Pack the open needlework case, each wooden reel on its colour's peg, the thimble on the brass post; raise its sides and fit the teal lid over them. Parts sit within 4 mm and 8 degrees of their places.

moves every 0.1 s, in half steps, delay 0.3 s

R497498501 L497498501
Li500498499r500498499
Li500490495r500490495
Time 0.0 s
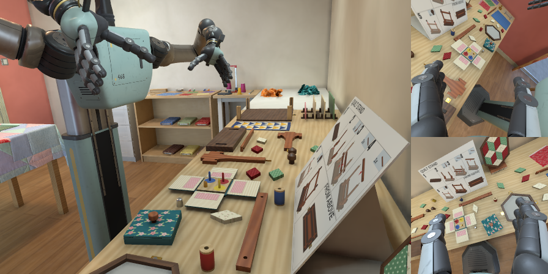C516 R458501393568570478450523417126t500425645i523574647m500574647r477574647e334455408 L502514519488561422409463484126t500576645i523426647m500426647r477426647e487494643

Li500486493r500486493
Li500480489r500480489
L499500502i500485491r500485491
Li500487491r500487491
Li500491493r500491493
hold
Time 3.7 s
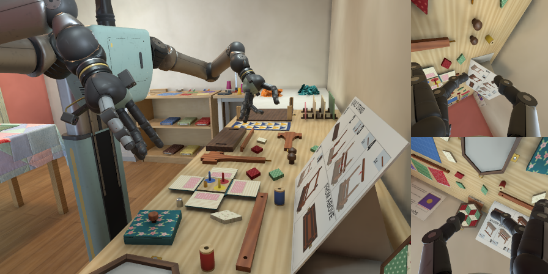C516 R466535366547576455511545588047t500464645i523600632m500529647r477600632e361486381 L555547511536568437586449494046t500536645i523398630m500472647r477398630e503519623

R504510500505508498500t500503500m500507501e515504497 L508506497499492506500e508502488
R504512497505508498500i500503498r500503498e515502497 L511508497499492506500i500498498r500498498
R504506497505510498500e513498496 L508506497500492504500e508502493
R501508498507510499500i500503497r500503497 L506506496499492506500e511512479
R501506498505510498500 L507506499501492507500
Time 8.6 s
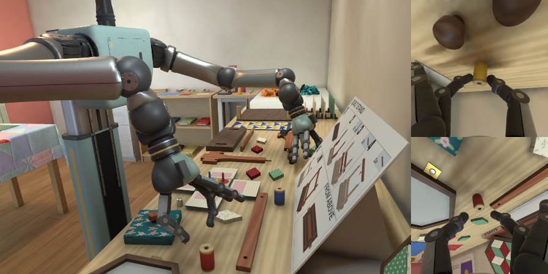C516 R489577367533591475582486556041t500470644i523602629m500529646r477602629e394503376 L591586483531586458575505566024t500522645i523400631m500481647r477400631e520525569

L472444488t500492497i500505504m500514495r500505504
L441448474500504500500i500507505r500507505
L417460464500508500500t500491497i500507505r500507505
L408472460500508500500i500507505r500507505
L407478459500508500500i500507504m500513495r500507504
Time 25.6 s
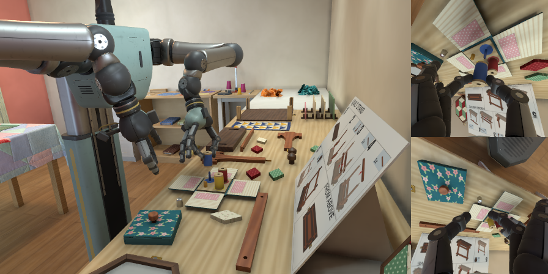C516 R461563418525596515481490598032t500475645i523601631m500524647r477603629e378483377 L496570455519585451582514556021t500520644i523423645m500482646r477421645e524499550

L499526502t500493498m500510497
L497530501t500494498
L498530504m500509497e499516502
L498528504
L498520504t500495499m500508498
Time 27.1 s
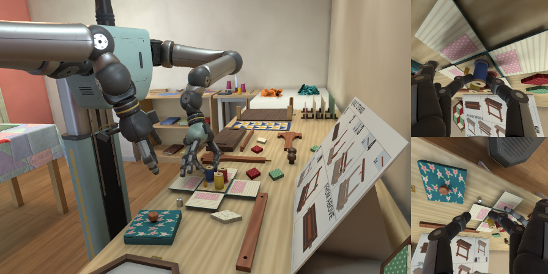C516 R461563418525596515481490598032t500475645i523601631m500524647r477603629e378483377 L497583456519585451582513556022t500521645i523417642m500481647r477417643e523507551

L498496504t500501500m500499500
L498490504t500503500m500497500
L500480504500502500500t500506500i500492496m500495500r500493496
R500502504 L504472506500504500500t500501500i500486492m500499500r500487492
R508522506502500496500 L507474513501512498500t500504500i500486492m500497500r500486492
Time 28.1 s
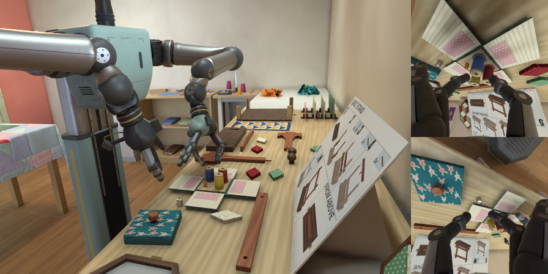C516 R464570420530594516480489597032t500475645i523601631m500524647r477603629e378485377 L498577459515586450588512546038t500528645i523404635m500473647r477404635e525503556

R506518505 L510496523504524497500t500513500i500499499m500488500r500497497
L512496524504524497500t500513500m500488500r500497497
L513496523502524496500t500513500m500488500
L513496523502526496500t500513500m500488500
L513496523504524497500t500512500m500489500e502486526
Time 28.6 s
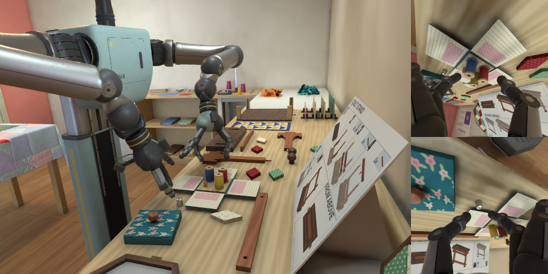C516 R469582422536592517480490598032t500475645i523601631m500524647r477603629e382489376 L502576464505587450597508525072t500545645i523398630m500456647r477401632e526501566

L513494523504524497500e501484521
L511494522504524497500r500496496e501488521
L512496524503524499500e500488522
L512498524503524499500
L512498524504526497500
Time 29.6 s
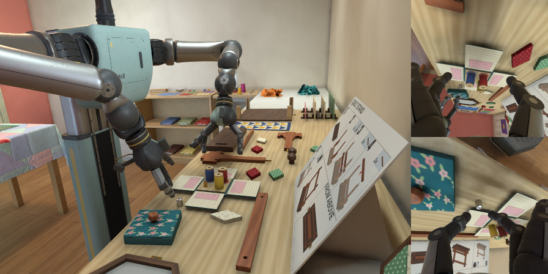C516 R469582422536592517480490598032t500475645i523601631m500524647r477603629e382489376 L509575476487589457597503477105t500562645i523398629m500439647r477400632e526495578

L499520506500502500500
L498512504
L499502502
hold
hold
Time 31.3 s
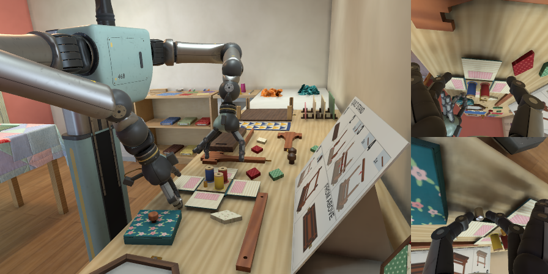C516 R473593424537591517480489597020t500481645i523600632m500518647r477603629e390491376 L510581478485590459595502469105t500562645i523398629m500439647r477400632e526498580

Rt500503499i500502498m500496498r500499501
R500486504t500505498i500499501m500491496r500496504
R504466509i500496503r500494505
R518452525t500507497i500495504m500490496r500494505
R536448543i500495504m500490497r500494505
R548448556i500494504r500494505
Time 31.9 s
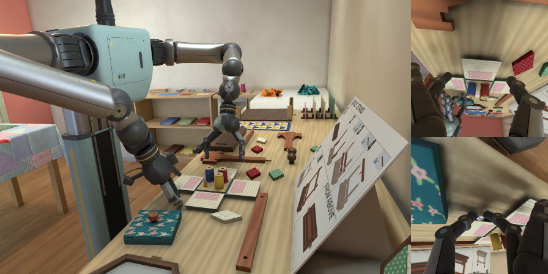C516 R473591424537591517480489597013t500485646i523599632m500515647r477602630e390491376 L510581478485590459595502469105t500562645i523398629m500439647r477400632e526498580

R552446561499498502500i500496503r500493505
R547454558i500497502r500497502
R546462555i500497502r500499501e581468522
R532484539i500498501r500498501
R515508519i500498501
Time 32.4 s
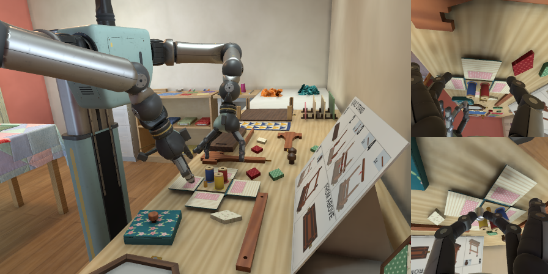C516 R483578435536592517480489597012t500485645i523591638m500515647r477592638e405485377 L510581478485590459595502469105t500562645i523398629m500439647r477400632e526498579

R504516506i500498501r500498501
R499508502t500505498i500497502m500492497r500497501
Rt500504499i500499501m500494498r500498501
Ri500500499r500499500
Ri500503498r500502499
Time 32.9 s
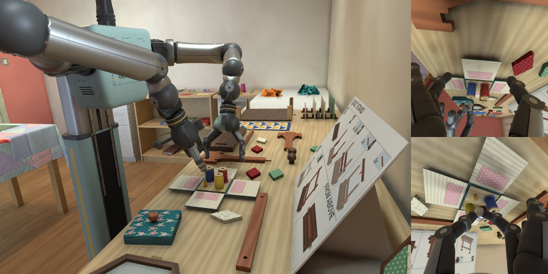C516 R491576443536592517480490597011t500485645i523588640m500514647r477589640e418482380 L510581478485590458595502469105t500562645i523398629m500439647r477400632e526498580

Rr500503498
hold
hold
R501504498
R502512496
R501522498
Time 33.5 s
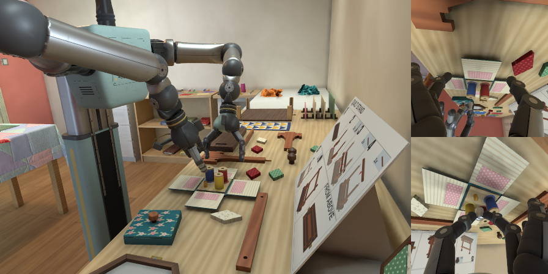C516 R491576443536592517480489597012t500485645i523590639m500514647r477589639e418482380 L510581478485590458595502469105t500562645i523398629m500439647r477400632e526498580

R500532500t500503499i500500499m500495499r500501500
R499534502t500501500i500500499m500498500
R497532501t500499500i500501500m500500499r500499500
R496526503i500501500m500500499
R498518504t500499500m500501500
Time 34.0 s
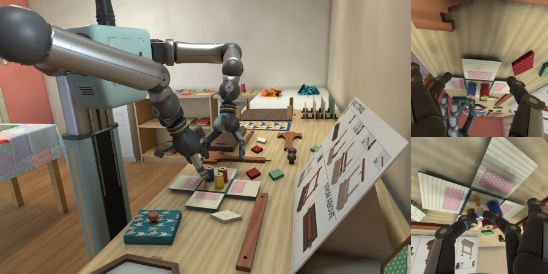C516 R492582442536592517480489597012t500485645i523590639m500515647r477591638e418485380 L510581478485590458595502469105t500562645i523398629m500439647r477400632e526498580

R499510502m500501500
R500506500r500501500
R500504500t500499500
Ri500501499r500502499
hold
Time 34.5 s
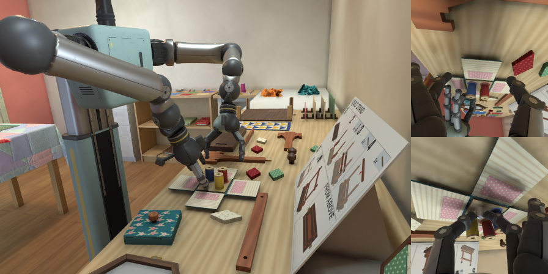C516 R491588443536592517480490597015t500483646i523590639m500516647r477589639e420489380 L510581478485590458595502469105t500562645i523398629m500439647r477400632e526498580

hold
Rt500497500m500503500
R497500501t500494500i500505497m500505500r500505497
Ri500508494r500508494
Rt500497499i500508494r500508494
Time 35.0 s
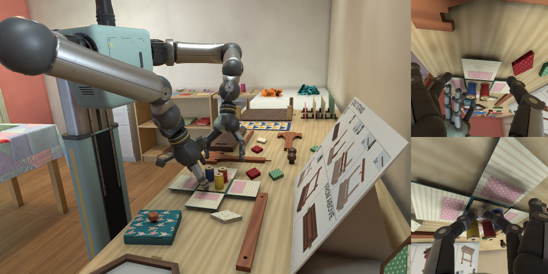C516 R492588442536592517480489597017t500483646i523591638m500517647r477591638e420489380 L510581478485590458595502469105t500562645i523398629m500439647r477400632e526498580

R499494502r500506495
R499490502r500504496
R497480501498498499500i500504497e504484502
R499474497498496499500t500498500m500501500
R498472490498488499500t500495500m500504500r500502499
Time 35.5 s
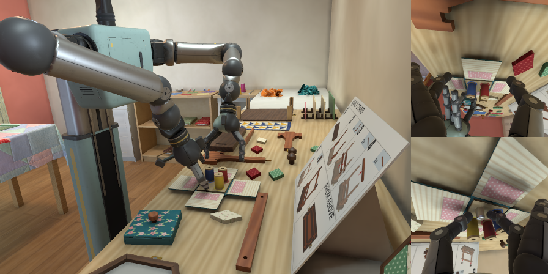C516 R491588442536592517480490597026t500478645i523599632m500521647r477600631e419489380 L510581478485590458595502469105t500562645i523398629m500439647r477400632e526498580

R498476483498480499500t500492500i500502498m500508500r500501500
R497484480498476499500t500490500m500510500
R498490479498474499500t500488500m500511500
R499494479497474501500t500488500i500503497m500512500
R498496481497476501500t500487500m500512500
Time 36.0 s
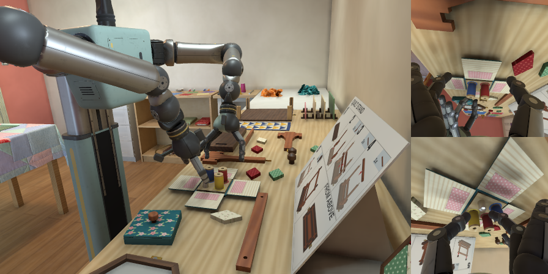C516 R491582440535592520469491595037t500472645i523601631m500526647r477603629e416485379 L510581478485590458595502469105t500562645i523398629m500439647r477400632e526498580

R497494480496476498500t500487500m500512500
R497494480496476498500t500487500m500512500
R498494479498474499500t500487500m500512500
R499494479497474501500t500487500m500512499
R499494479496476500500t500488500m500511499e509486505
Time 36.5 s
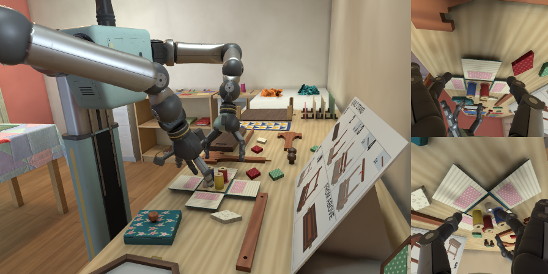C516 R491581434530592526447494584071t500456645i523600631m500544647r477602629e412484378 L510581478485590458595502469105t500562645i523398629m500439647r477400632e526498580

R498496481496476498500m500508499
R498494481498476499500
R497494480497476501500t500497500m500502500
R497494480497476501500
R499494479498474499500
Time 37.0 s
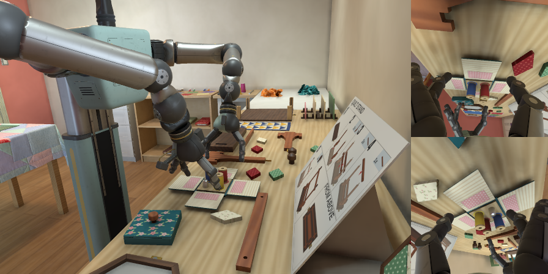C516 R490580428523593530428496569102t500440645i523600631m500559646r477602629e411482378 L510581478485590458595502469105t500562645i523398629m500439647r477400632e526498580

R498496481496474498500
R498496481496476498500
R498496481497476501500
R498498481497476501500
R498502483496478498500
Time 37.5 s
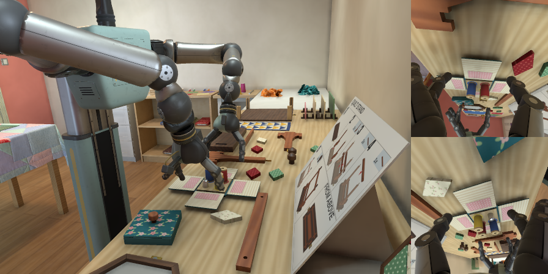C516 R490579422516593532413497550106t500438645i523600631m500561647r477602629e412480379 L510581478485590458595502469105t500562645i523398629m500439647r477400632e526498580

R497508487498482499500
R499516493498490499500
R498518499e507520499
R497510501500500500500
hold
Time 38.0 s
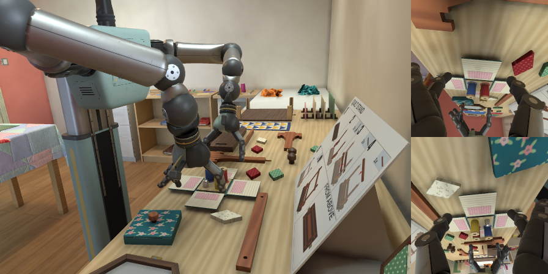C516 R490580417510594533405498532106t500437645i523600631m500561647r477602629e415479380 L510581478485590458595502469105t500562645i523398629m500439647r477400632e526498580

hold
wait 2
R499512502 L499512502501500498500
R499526502 L500526500
R499532502 L498532499
R499530502 L497530501
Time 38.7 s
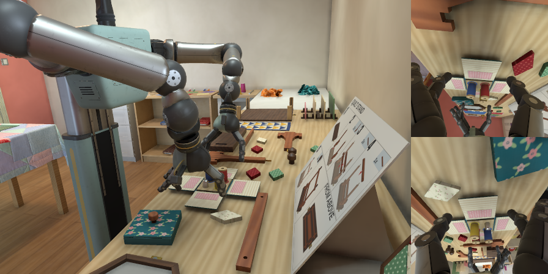C516 R489582417509594533405498532106t500437645i523600631m500561647r477602629e416481380 L510581478485590458595502469105t500562645i523398629m500439647r477400632e526498580

R499526502497500501500 L499526502
R499520502t500503499i500502498m500498500 L499520502t500497500m500500499r500497497
R499516502t500506499m500494500 L499516502t500494500m500504500
R499514502t500509500m500491500 L499514502t500491500m500507500
Rt500510500m500490500 Lt500490500m500510500
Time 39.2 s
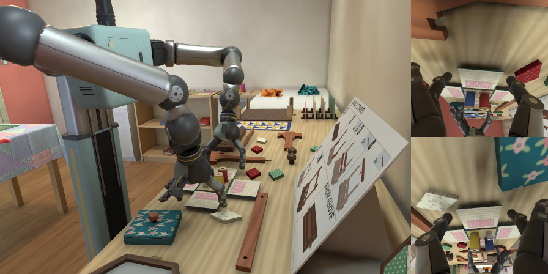C516 R489590416509594533405498532106t500437645i523600631m500561647r477602629e418485380 L510589478485590459595501469105t500562645i523398629m500439647r477400632e526503578

Rt500508500m500489500 L498502504m500511500
R497500501t500507500m500499500 Lt500496500m500511500
Rt500497501m500496501 Lt500504500m500502500
Rt500500501i500501499m500490501r500498502 Lt500499500i500503502m500507500r500498498
Rt500504501i500497503m500484500r500494505 L499498502t500494501i500506505m500511500r500502502
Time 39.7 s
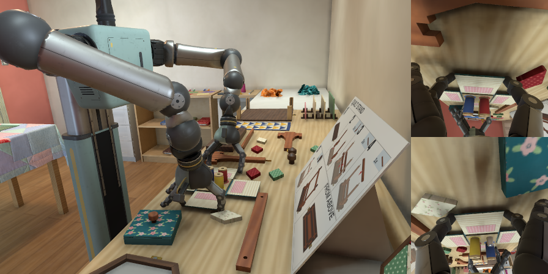C516 R490593417509594532405498532088t500446645i523600632m500552646r477602629e419487380 L510592478486590459595501469088t500554645i523398629m500448647r477401632e525504578

R499492502t500506501i500494505m500486500r500492506 L500492500t500492501i500506505m500512500r500505504
R501484503t500511500i500493505m500485499r500493506 L501484498t500488500i500506505m500515499r500506505
R502472505i500494505r500494505 L497474496i500506505r500506504
R502462510i500495503r500493504 L496464494i500507505r500505503e504476493
R502456517i500495503m500485499 L493456487500502500500t500491500i500507504r500503502
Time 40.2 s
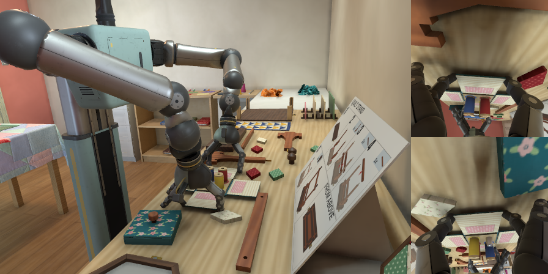C516 R489593417509594532405498532087t500444645i523597634m500549647r477597634e419487380 L510592478485590459595501469087t500555645i523402633m500451647r477404635e525504578

R504456522t500509500i500495503r500497502 L492454480i500507504m500516500
R507458530i500494503 L490456472i500507504
R510460537 L488460467t500490501i500507504m500515500
R512466542i500495502 L486466461i500507504
R513472545i500495502e524486510 L485474459
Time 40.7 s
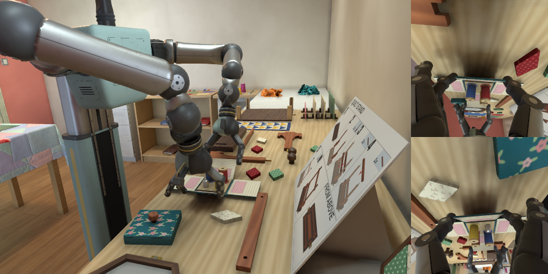C516 R490584419509594532405499532086t500445645i523588640m500549647r477585642e418483380 L509583475485590459595501468086t500554645i523413640m500451646r477414642e526499575

R512482542t500510501i500495502e526490511 L486482461
R509488539e524496510 L488488467
R507494530e519496507 L490494475
R506496523t500507501m500488500r500502499 L491496482t500493500m500511500r500498499
R504498513t500502500i500501500m500496500r500501500 L494498490t500498500m500504500r500499500
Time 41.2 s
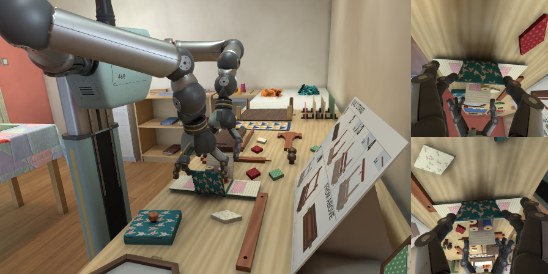C516 R494576430509594532405498532086t500445645i523580644m500549647r477586642e422479382 L506575464485590459595502468086t500554645i523421645m500451646r477413642e527495565

R501498507t500500499m500501500 L497498496t500501500m500499500
Lr500501500
Rt500499500 Lt500501500m500499500
Rm500501500 Lt500501500m500499500
Rt500497500i500501499m500503500r500502499 Lt500503500i500498499m500497500r500496497
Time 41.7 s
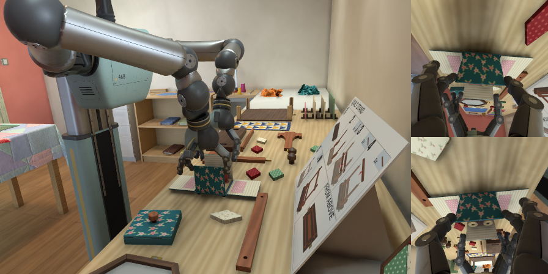C516 R496575435509594532405498532088t500445645i523579645m500550647r477587642e426478384 L504574459485590460595502468088t500556645i523421645m500450646r477413642e526495560

Rt500494500i500508495m500509500r500507495 Lt500508500i500491495m500492500r500494496
Rt500493500i500514492m500509500r500506496 Li500486492m500492500r500488493
Rt500496500i500517490m500506500r500511492 Lt500504500i500483489m500494500r500482488
Ri500514491r500511491 L499496502r500486490
Ri500509493 L503474504500496500500t500498500i500491493r500493495
